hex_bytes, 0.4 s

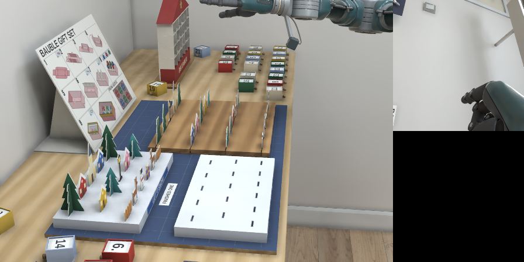R 36 287 1431, -91 18 36, -41 -47 -78, 72, tips 15 -12 123, 15 106 124, 6 44 74, -10 40 66, -21 39 59. Base. Camera 654, -1 39 92, 100 2 0

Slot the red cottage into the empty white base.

A1442A909DD3CCCD59409800800800800800800800800800800800800800800800800800800
